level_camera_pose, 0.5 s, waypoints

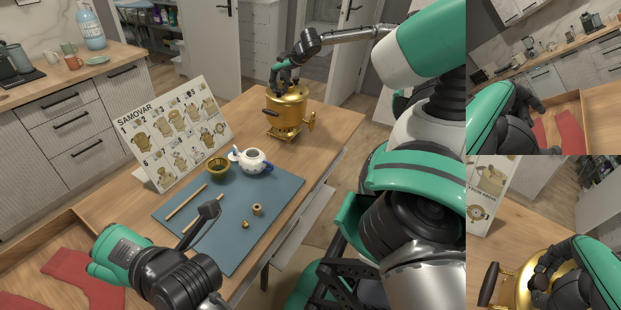R 146 458 894, -1 100 -1, -57 0 82, 20, tips 13 30 123, 24 65 125, 7 65 125, -10 41 57, -21 40 52. L -217 418 241, -34 86 37, 83 46 -31, 32, tips 16 -14 124, 15 -79 126, 6 -44 74, -10 -40 66, -21 -39 60. Base. Camera 699, -4 65 76, 100 6 0
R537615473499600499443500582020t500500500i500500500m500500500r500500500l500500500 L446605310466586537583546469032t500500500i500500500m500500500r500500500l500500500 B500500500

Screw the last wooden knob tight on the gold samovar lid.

R536615474499600500549500587005t505512497i499493498m500495499r499503499l500501499 L445605310466586537583546469031i501500499r500500499l500501500
